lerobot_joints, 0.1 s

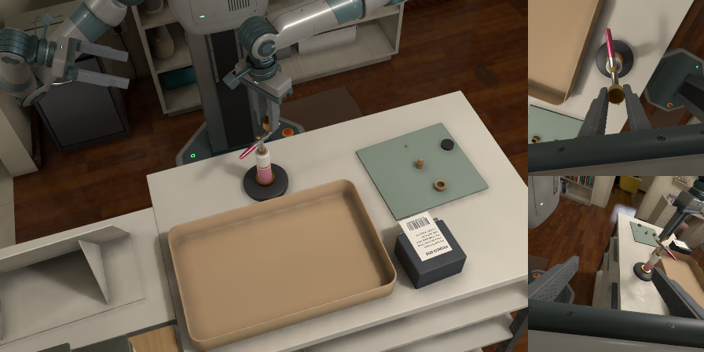R joints 8 55 37 132 -49 92 -41, 347 -301 1155, 13 89 -44, 97 -4 22, 128. L joints 108 17 -94 95 -73 90 22, 579 11 1096, 0 0 -100, -83 -56 0, 27. Torso joints 704. Base. Camera 1557 -156 2189, -60 9 -80, 24 97 -8
{"right_j1.pos": 7.6, "right_j2.pos": 54.9, "right_j3.pos": 36.8, "right_j4.pos": 132.4, "right_j5.pos": -48.7, "right_j6.pos": 91.6, "right_j7.pos": -40.6, "right_grip.pos": 100, "left_j1.pos": 108.0, "left_j2.pos": 17.0, "left_j3.pos": -93.9, "left_j4.pos": 94.8, "left_j5.pos": -73.0, "left_j6.pos": 90.1, "left_j7.pos": 21.6, "left_grip.pos": 21, "t1.pos": 703.9, "forward.pos": 0.0, "left.pos": 0.0, "turn_left.pos": 0.0}

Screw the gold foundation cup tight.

{"right_j1.pos": 7.5, "right_j2.pos": 54.8, "right_j3.pos": 36.8, "right_j4.pos": 132.4, "right_j5.pos": -48.7, "right_j6.pos": 91.7, "right_j7.pos": -40.7, "right_grip.pos": 100, "left_j1.pos": 105.7, "left_j2.pos": 17.3, "left_j3.pos": -90.8, "left_j4.pos": 94.9, "left_j5.pos": -74.8, "left_j6.pos": 92.1, "left_j7.pos": -12.3, "left_grip.pos": 0, "t1.pos": 704.8, "forward.pos": 0.1, "left.pos": 0.0, "turn_left.pos": 0.0}
